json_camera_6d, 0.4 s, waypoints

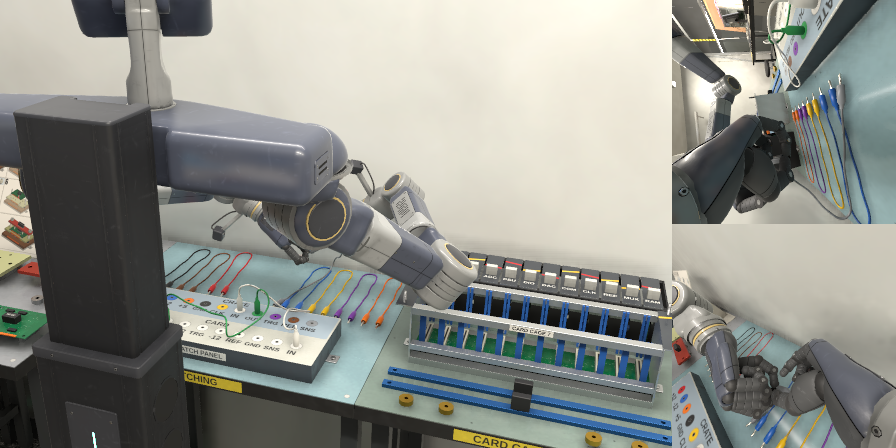R -44 36 1600, -75 66 6, -13 -24 96, 12, tips 15 28 125, 15 66 125, 6 44 75, -9 40 66, -22 39 59. L -54 64 1606, 73 47 50, -35 -37 86, 0, tips 18 -38 107, 24 -50 107, 7 -45 63, -10 -43 56, -22 -42 51. Base. Camera 787, 1 -92 -39
{"right": {"position": [-0.044, 0.036, 1.600], "rotation": [-0.647, -0.715, -0.265, -0.132, -0.237, 0.962], "gripper": 0.012, "thumb": [0.015, 0.028, 0.125], "index": [0.015, 0.066, 0.125], "middle": [0.006, 0.044, 0.075], "ring": [-0.009, 0.040, 0.066], "little": [-0.022, 0.039, 0.059]}, "left": {"position": [-0.054, 0.064, 1.606], "rotation": [-0.590, 0.800, 0.109, -0.345, -0.372, 0.861], "gripper": 0.000, "thumb": [0.018, -0.038, 0.107], "index": [0.024, -0.050, 0.107], "middle": [0.007, -0.045, 0.063], "ring": [-0.010, -0.043, 0.056], "little": [-0.022, -0.042, 0.051]}, "base": [0.000, 0.000, 0.000]}

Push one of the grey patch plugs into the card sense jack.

{"right": {"position": [-0.037, 0.043, 1.593], "rotation": [-0.552, -0.752, -0.360, -0.008, -0.427, 0.904], "gripper": 0.012, "thumb": [0.015, 0.028, 0.125], "index": [0.015, 0.066, 0.125], "middle": [0.006, 0.043, 0.075], "ring": [-0.009, 0.040, 0.066], "little": [-0.021, 0.038, 0.058]}, "left": {"position": [-0.054, 0.064, 1.606], "rotation": [-0.590, 0.800, 0.109, -0.346, -0.373, 0.861], "gripper": 0.000, "thumb": [0.021, -0.046, 0.102], "index": [0.021, -0.045, 0.104], "middle": [0.007, -0.045, 0.063], "ring": [-0.010, -0.043, 0.056], "little": [-0.022, -0.042, 0.052]}, "base": [0.000, 0.000, 0.000]}
